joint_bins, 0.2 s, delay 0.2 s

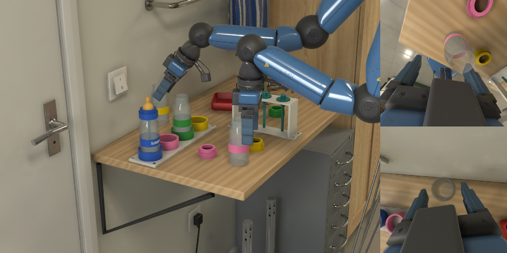R joints -8 33 62 -8 -62 15, 749 -147 108, 57 -5 -82, -9 -100 0, 74. L joints -14 5 109 0 -115 14, 444 126 101, 0 0 -100, 0 -100 0, 94. Torso joints 800. Base. Camera 260 1647 731, 20 -91 -37, -98 -21 -2

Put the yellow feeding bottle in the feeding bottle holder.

129 133 115 128 136 129 143 128 128 128 128 128 128 255 128 128 128 128
